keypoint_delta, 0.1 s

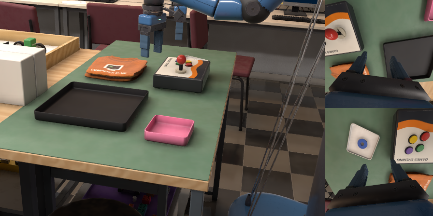R 88 391 1719, 1 100 0, -5 0 -100, 66. L -19 366 1352, 0 100 0, -53 0 -85, 66. Base. Camera 528, 2 39 92, 100 -5 0

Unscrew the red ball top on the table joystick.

R492507492498501491499501510 L516501518479501531523501470 B500500500
